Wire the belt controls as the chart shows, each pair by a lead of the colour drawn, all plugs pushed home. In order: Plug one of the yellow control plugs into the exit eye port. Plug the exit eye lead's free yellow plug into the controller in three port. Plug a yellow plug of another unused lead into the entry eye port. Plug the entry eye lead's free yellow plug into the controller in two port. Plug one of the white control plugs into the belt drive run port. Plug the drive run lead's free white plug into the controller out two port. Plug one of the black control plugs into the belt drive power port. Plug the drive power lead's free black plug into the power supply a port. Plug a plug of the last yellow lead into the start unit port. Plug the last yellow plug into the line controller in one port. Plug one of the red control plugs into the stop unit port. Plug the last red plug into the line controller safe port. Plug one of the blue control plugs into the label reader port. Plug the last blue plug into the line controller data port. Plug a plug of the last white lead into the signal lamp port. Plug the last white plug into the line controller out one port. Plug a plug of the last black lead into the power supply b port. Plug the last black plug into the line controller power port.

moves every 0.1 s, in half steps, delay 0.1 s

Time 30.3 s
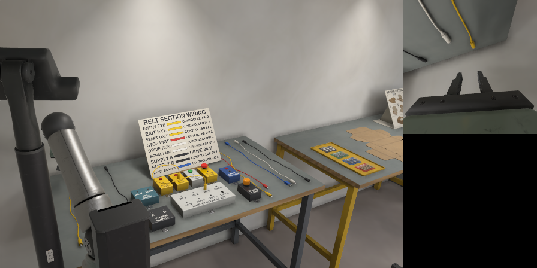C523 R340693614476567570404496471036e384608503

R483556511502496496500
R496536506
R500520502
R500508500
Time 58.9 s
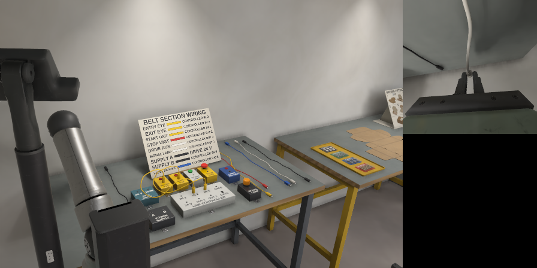C523 R362696607484572568403499478013e394598500

R551436470468550495500
R555444470466552499500
R559450469464554503500e514486495
R559454467463554505500
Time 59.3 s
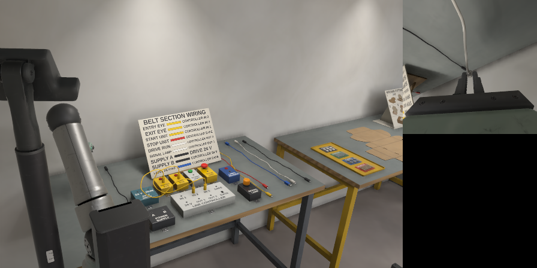C523 R374683601507587549401499517013e397592495

R559458469465554509500
R563462469467556513500
R563466469467556517500
R561468471468556520500
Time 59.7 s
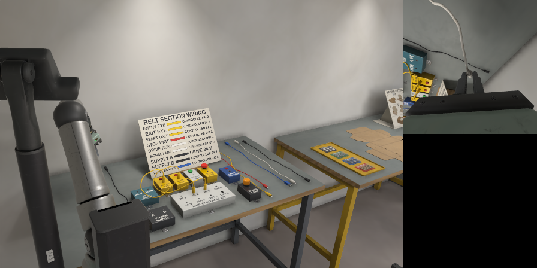C523 R387674594513597521417499556013e403591498

R560470473472556524500
R562470473476554526500
R564472473478554528500
R564474473480554530500
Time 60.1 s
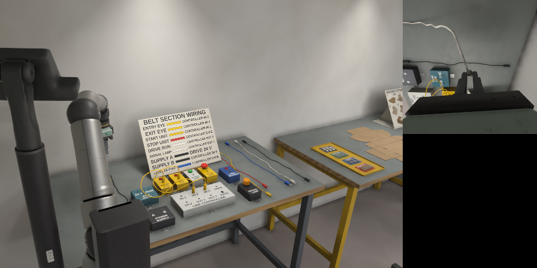C523 R401667587497600500448499585013e414588500

R566474473483554533500
R570474476489554533500e552474482
R572476476491554533500e550472474
R576478478495554536500e553472470
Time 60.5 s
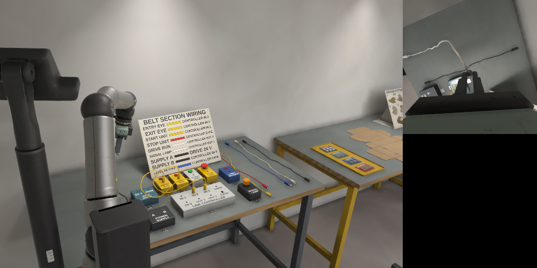C523 R414662582474597496482499598013e423584498

R586480481499554536500
R592488483503554534500
R599500492507552533500
R588530499508542527500
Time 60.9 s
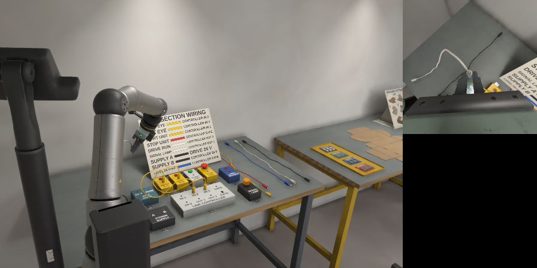C523 R437659578449584516529499596013e437578489

R562572507507528519500
R533602511503516510500
R513612507
R504602500
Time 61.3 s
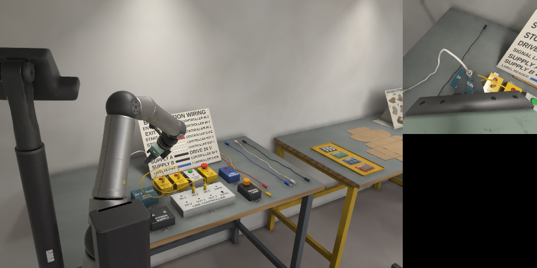C523 R446679580444578526542500591013e443583498

R498584498500502498500e501530538
R500564500
R500546500
R502530500
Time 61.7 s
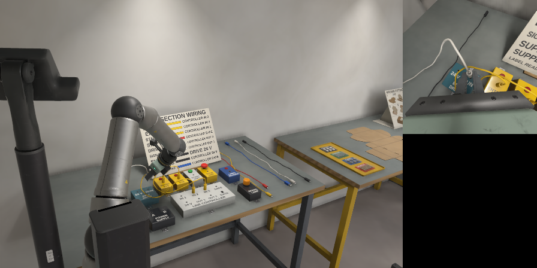C523 R446694580444579527543500590013e444589505

R500518500
R500510500
hold
hold
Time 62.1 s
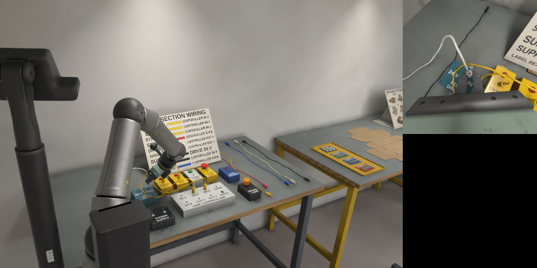C523 R446697580445579527543500590013e445590506

R498500500
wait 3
R500510500
R500518500498500500500
R498522500
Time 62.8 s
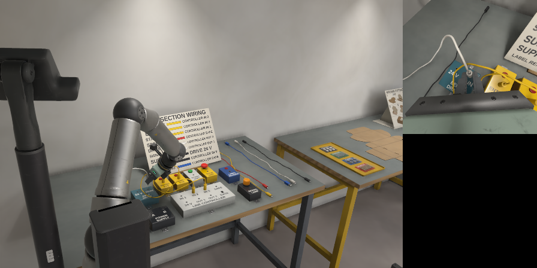C523 R446698580445579527543500590013e445591507

R498520498
R500516500
R502514500
R500514500
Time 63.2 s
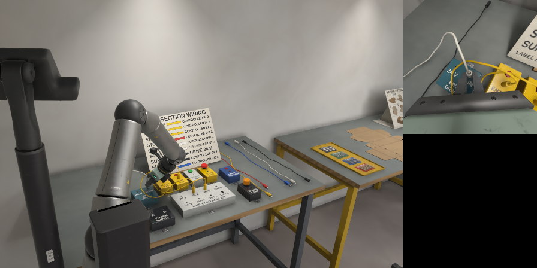C523 R445702580445579526543501590013e445592509

R500516500
R500520500
R500524500
R500522500
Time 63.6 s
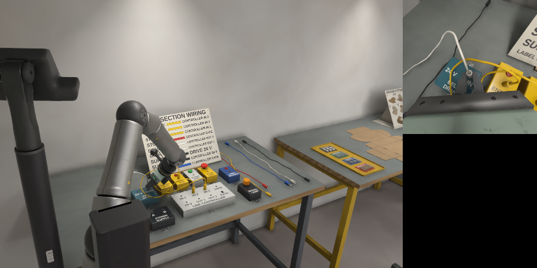C523 R446704580444578527543500590013e446594510

hold
R500508500
R500502500
hold
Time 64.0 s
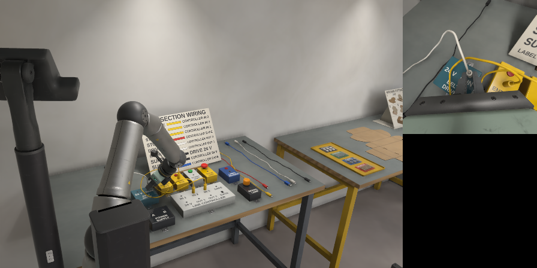C523 R446705580444578526543501590013e446594510

hold
R500502500498500498523
hold
R500500500500500500500
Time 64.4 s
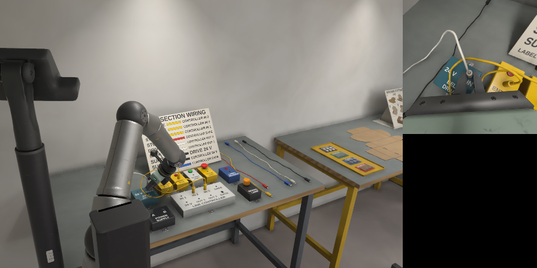C523 R445705580445579526543501590036e446594510

hold
R504494498
R508484495
R519464491
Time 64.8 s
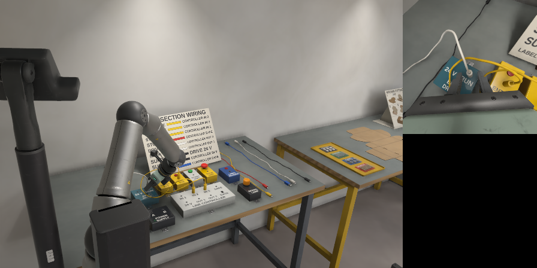C523 R446704579445579526543501590036e446593509

R525440488
R523416490
R513402493e488462455
R504392496e482462452
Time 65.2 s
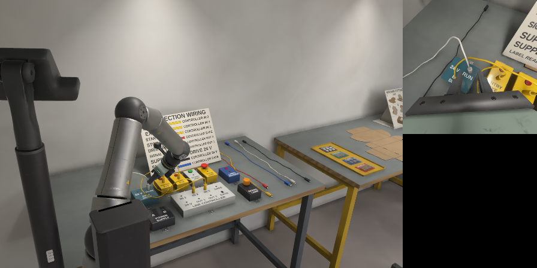C523 R451689577445579526543501590036e445585500

R500382500
R493388483494502500500
R480404454484504499500
R462434425470510500500
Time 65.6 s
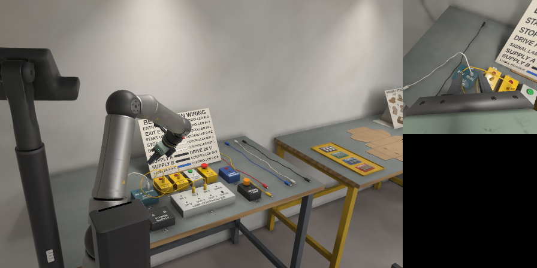C523 R450664574445580524545504589036e442576487

R453468404458516497500
R452494398450520494500
R454510400445522490500
R455520404443524485500
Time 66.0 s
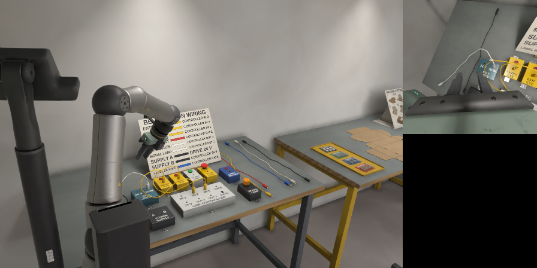C523 R440658553450587504557529577036e437571473

R455524408445526484500
R457528412445526480500
R459534416446526476500
R460540419446526472500
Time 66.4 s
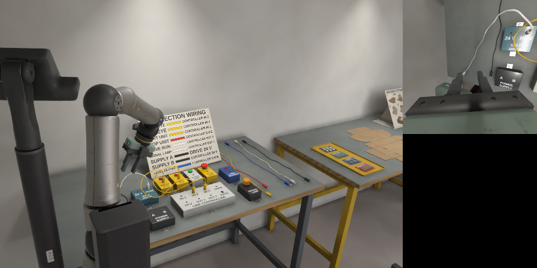C523 R431663533461589476575546548036e434569469

R462544419448524468500
R462552421451524464500
R462560423455524462500
R464570429457522460500
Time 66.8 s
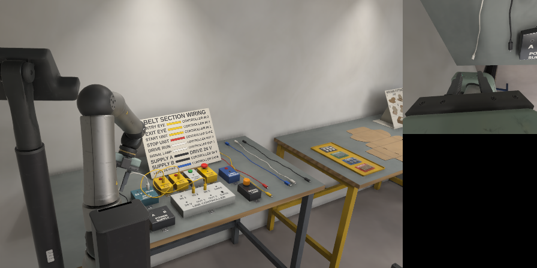C523 R422674515476583449592536515036e427571474

R467584435461520459500e434538567
R474592450467516461500
R483590467474512470500
R491576481483508481500
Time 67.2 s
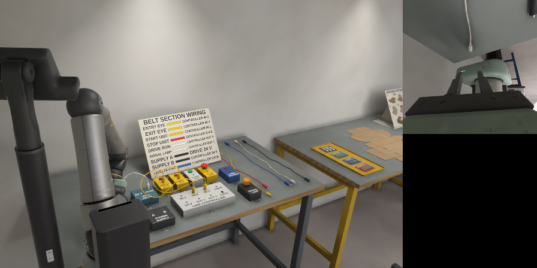C523 R416692502491570429600508495036e413582491

R497556492493504489500
R498536498
R500518500
R500508500
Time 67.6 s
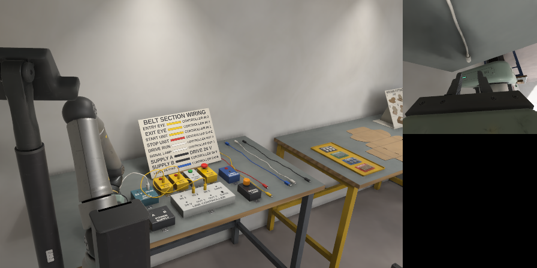C523 R415704501494567426600500492036e409588497

hold
hold
hold
R497514490494498500490
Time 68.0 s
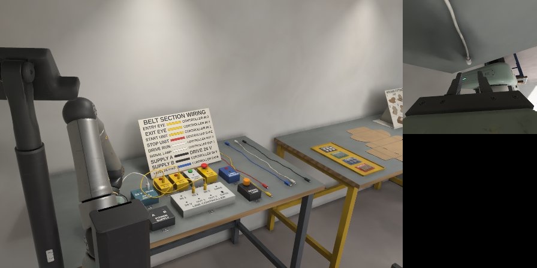C523 R415704501494567426600500492036e409588497

R495530482490496499500
R497540484490496501500
R499540490494498502500
R498532496
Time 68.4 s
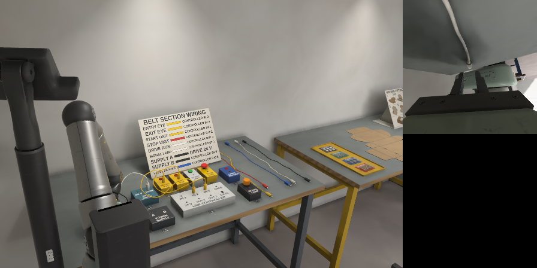C523 R414711497495562422600500494026e405595504

R500522498
R500512500
hold
hold
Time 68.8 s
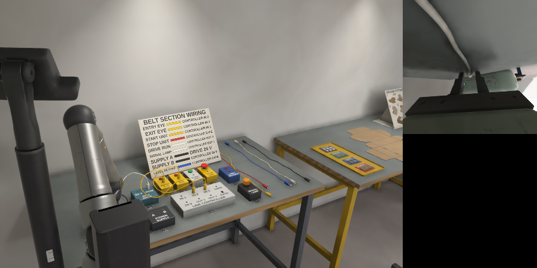C523 R414715497495562421600500494026e405597506

hold
R500500500500498500474
hold
hold
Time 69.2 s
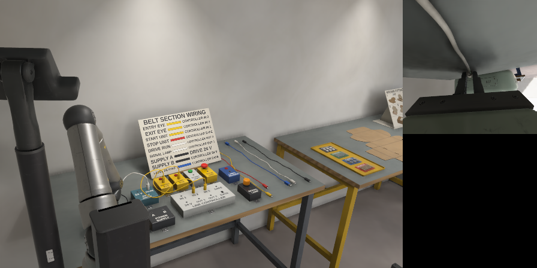C523 R414715497496562421600500495013e405597506

hold
R500490500
R500472500
R502444500
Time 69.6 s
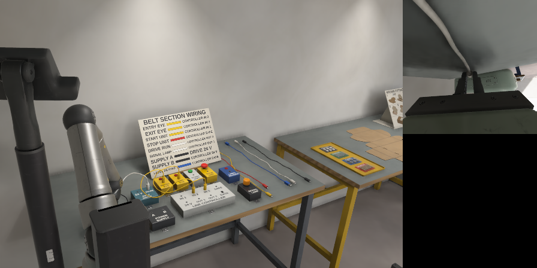C523 R414712497496562422600500495013e405595504

R504412502
R515394509500498500500
R530390520504496500500
R549396534508492499500
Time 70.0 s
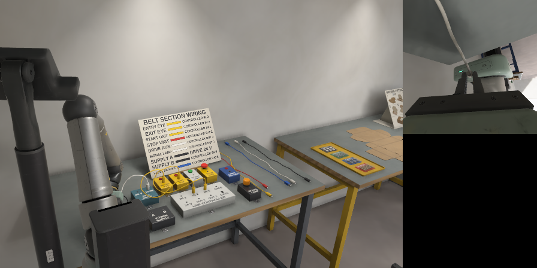C523 R417691500497564423600501496013e413581490

R567410545512490499500
R580424557516488499500
R589434563520488500500
R593444566526488500500
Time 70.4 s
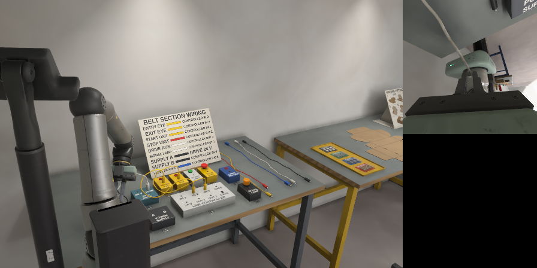C523 R434673512503573432600500504013e423574481

R597454568532488501500
R599460570538486503500
R601464572544488505500
R602470574550490506500
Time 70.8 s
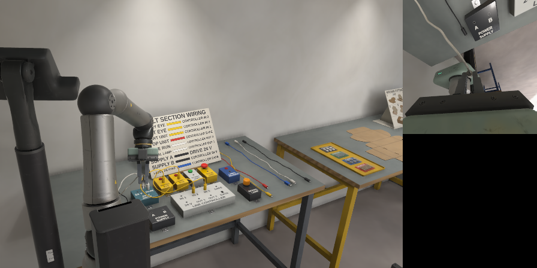C523 R456663527505589455599501513013e431571475

R602474574556490506500
R602478574559490509500
R602482574559492511500
R598488574557494511500
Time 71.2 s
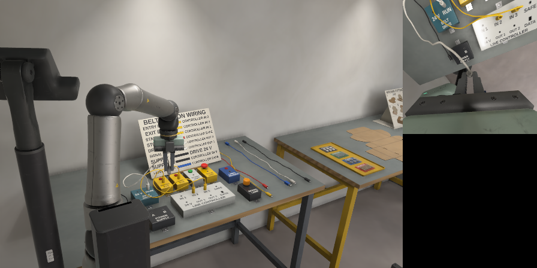C523 R478658543500600496598501521013e438569470

R593492572557494511500
R589496567555496510500
R587502565551498510500e535516535
R585510565547498510500
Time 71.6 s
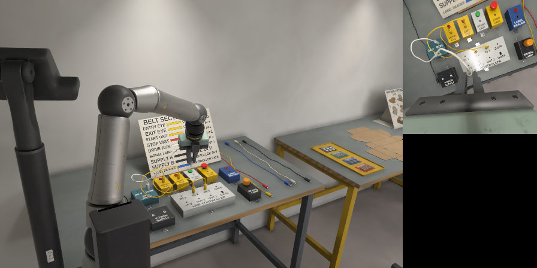C523 R498657558491593536597501524013e446572475

R585520565543498509500
R578542554535498509500
R559574543526500506500
R534598527514502503500
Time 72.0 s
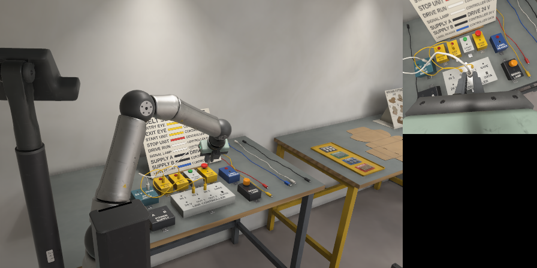C523 R514667570484580558597500526013e459579487

R515610511506502500500
R504604502
R500588500500500500500
R498566500
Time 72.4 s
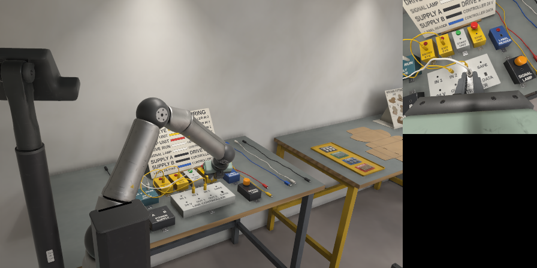C523 R516688571484579560597500525013e467587495

R500548500e510520521
R500530500e505514516
R498518500
R498510500
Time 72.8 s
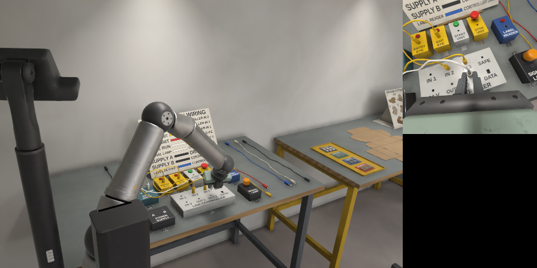C523 R516696571484579560597500525013e468590498

hold
hold
hold
R502512498498500500500
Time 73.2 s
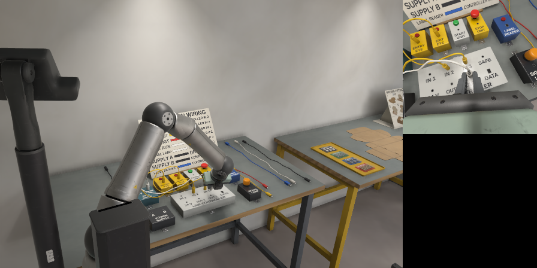C523 R516697571484579560597500525013e469590499

R502524496496500500500
R500526498
R500520500
R500516500
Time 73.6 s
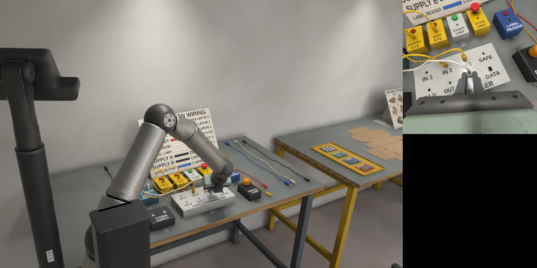C523 R516702571484580558597500525013e470592501

R500514500
R500516498
R500520500
R500522500
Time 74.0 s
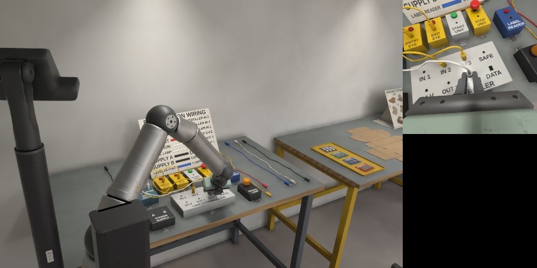C523 R516704571484579559597500525013e471594501

R500526500
R500522500
hold
R500514498
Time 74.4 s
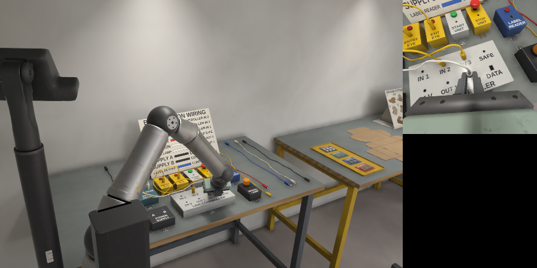C523 R516705571484579560597500526013e472594502

R500508498
hold
R500506498
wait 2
R500506498496500500523
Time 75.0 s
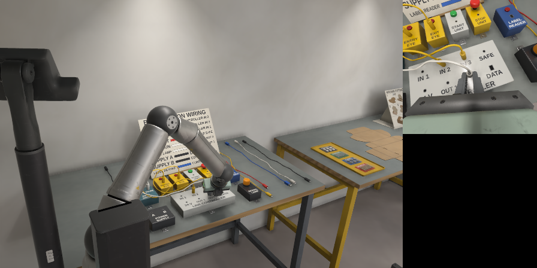C523 R516705571484579559597500525013e472594502

hold
hold
hold
R502494496
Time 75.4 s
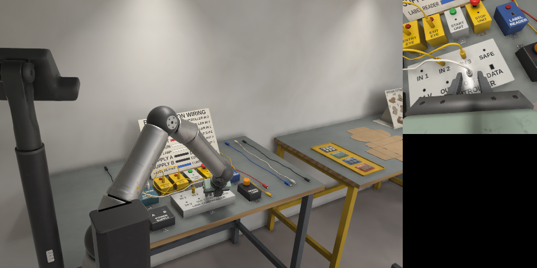C523 R516705571484580558597501525036e471594502

R503484490
R504462480
R506438474
R506420476
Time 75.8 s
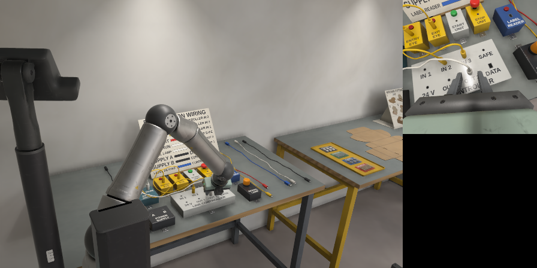C523 R517699568484580558597501525036e469589497

R505408486
R500396494
R492382499
R473384506492496497500
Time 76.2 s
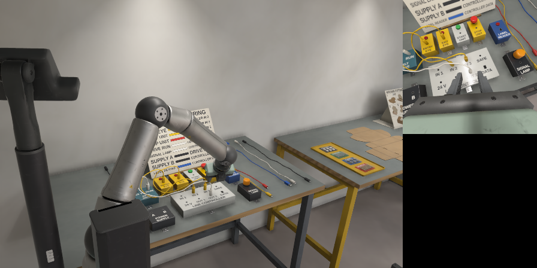C523 R517677565485580558597500525036e462580487

R445398514480490494500
R418422524471486492500
R399444530467482487500
R391466539463476485500e444504528
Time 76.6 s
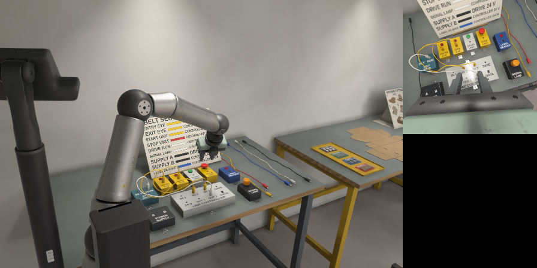C523 R503656569485589543594500533036e449575483

R388482545459470483500
R390494549460464479500
R392500550464460477500
R396504550466456475500
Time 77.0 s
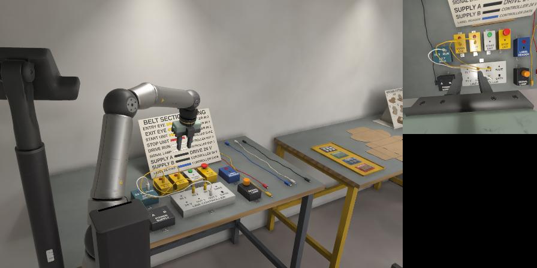C523 R479652578493599512583499555036e438581495

R402508548468450471500
R406510549474448472500
R410512549480446472500
R416516547482442470500
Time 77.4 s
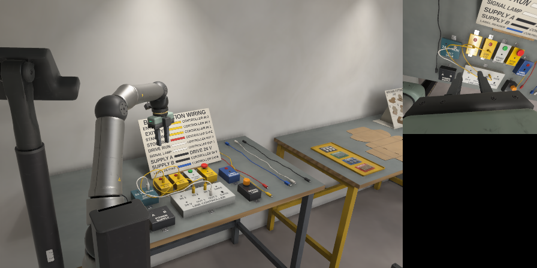C523 R457654589514599491556500583036e427592508

R420516546486442471500
R422516546492440473500
R426518544496438474500e440524503
R428520544500438476500e440516493
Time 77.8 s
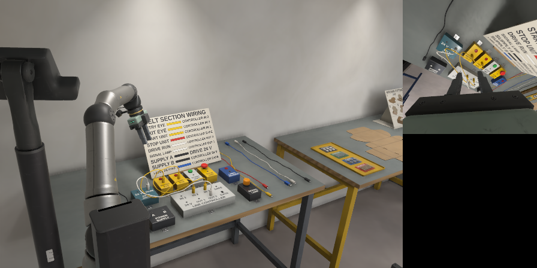C523 R439657600539592495513500599036e414599512

R430520543502438478500
R434520543506438480500
R432524543507436483500
R432526543507434485500
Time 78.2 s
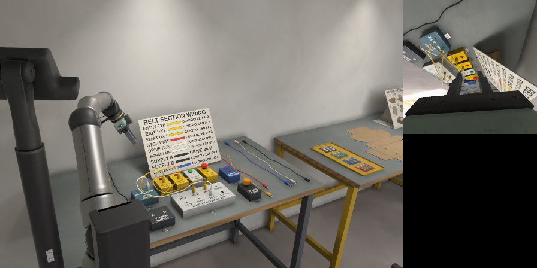C523 R424662609551584519466500594036e404600509

R434526543509434487500
R437528541511436489500
R437530541511434491500
R439534541510434495500
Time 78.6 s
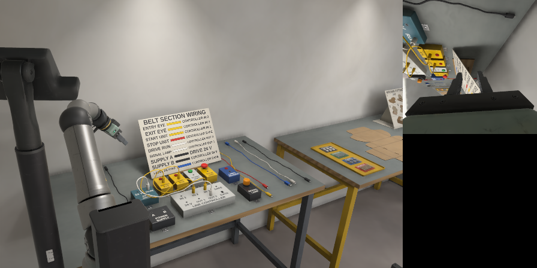C523 R409669619542577548424501565036e401598505

R439538541510434497500
R439544541510434499500
R441552541510434499500
R445560542510434501500
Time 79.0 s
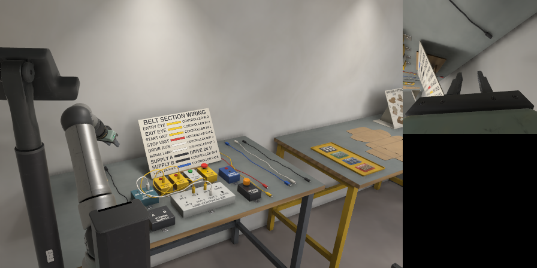C523 R395678628514571568402501520036e406599508

R447570540508434503500
R459574533506442502500
R472574524506454502500
R483564515504470504500
